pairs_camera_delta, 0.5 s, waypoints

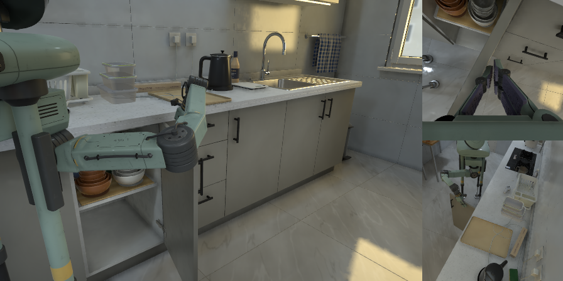R -127 -16 1173, -31 71 64, 60 -37 70, 4. Base. Camera 1150, 2 -94 -34

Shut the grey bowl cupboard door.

position x=-96 y=+37 z=-19 rotation rx=+7.6 ry=-3.2 rz=+14.3 grip=+2 | base forward=+0 left=+0 turn_left=+0.0
